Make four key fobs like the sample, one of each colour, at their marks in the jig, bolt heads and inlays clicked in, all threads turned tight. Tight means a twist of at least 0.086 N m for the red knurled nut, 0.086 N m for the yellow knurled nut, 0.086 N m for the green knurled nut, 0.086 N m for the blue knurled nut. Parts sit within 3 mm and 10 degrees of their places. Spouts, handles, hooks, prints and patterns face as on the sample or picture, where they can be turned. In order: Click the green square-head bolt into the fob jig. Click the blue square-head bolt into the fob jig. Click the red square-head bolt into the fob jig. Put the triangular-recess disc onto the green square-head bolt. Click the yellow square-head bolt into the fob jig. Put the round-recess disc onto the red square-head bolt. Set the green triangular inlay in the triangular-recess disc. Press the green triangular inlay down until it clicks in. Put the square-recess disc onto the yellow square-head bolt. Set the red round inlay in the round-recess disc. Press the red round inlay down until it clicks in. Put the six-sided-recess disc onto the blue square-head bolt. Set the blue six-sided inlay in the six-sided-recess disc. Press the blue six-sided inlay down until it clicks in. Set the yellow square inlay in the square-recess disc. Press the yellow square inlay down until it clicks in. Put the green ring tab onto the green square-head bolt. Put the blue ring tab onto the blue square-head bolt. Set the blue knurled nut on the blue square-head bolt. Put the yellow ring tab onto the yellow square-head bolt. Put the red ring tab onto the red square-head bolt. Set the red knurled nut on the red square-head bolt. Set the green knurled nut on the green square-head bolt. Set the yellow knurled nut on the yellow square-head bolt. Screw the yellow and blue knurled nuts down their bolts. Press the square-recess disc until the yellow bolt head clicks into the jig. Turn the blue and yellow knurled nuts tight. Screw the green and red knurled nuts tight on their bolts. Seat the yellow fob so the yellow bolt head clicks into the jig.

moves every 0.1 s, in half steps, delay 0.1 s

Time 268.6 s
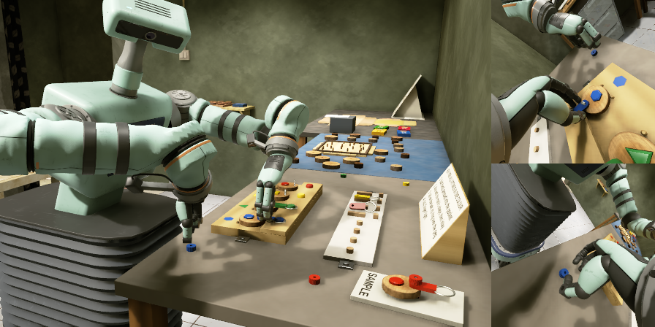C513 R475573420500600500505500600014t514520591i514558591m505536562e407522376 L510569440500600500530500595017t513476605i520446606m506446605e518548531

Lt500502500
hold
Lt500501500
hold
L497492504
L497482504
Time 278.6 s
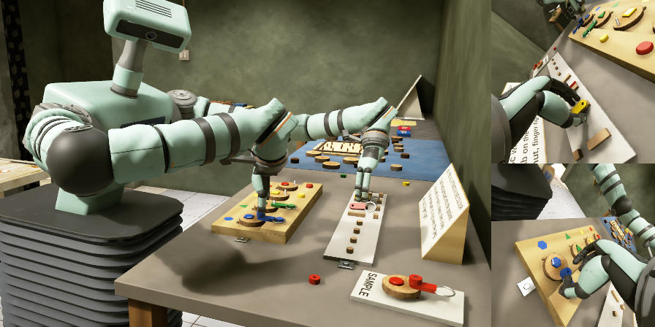C513 R507567441500600500505500600015t514520591i514558592m505536562e444530385 L568573482500600500537500593024t513479605i520442606m506443605e524542548

Lt500494500i500506500m500505500
hold
Li500506500m500505500
Lt500495500i500506500m499505500
Lt500497500i500506500m500505500
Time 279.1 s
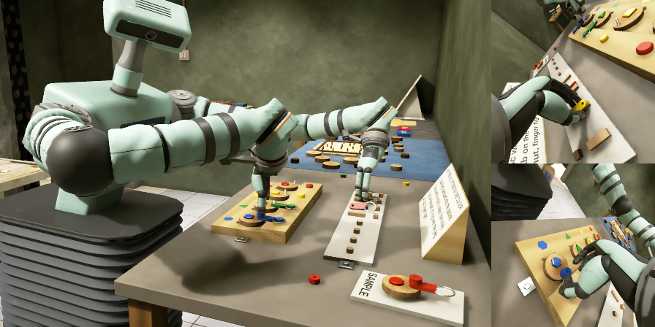C513 R507567441500600500505500600015t514520591i514558592m505536562e444530385 L568573482500600500537500593013t513474605i521449606m506448605e524542548

Lt500498499i499502499m500501499
Lt501493498i499503499m500501499
Lt501489496i499503498m499502498
Lt501490497i499504498
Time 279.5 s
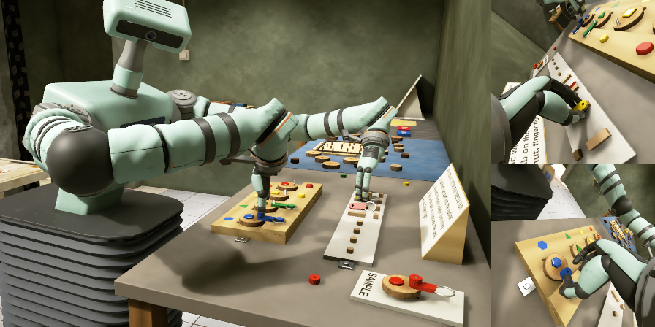C513 R507567441500600500505500600015t514520591i514558592m505536562e444530385 L568573482500600500537500593011t513473605i520450606m506449605e524542548

Li499506498m500504498
hold
hold
R501480493500502500500 L495476503
